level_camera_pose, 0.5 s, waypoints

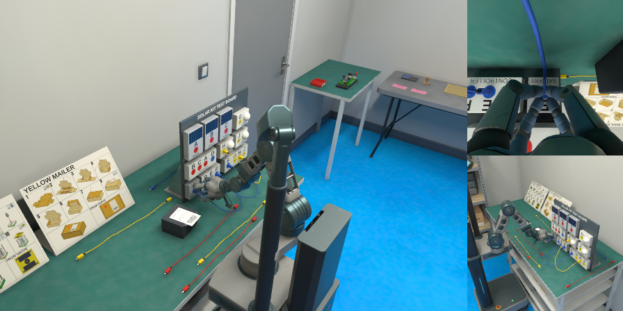R -108 1129 1465, -68 56 48, -73 -59 -35, 14, tips 0 -17 155, 13 0 161, 0 16 158, -16 0 158. Base. Camera 1214, 2 53 85, 100 -4 0
R473782616432556548427441465014t500500500i500500500m500500500r500500500 B500500500

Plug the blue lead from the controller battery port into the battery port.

R474782616432556548427441465022t500494503i508500500m500508499r492500499 B500500499
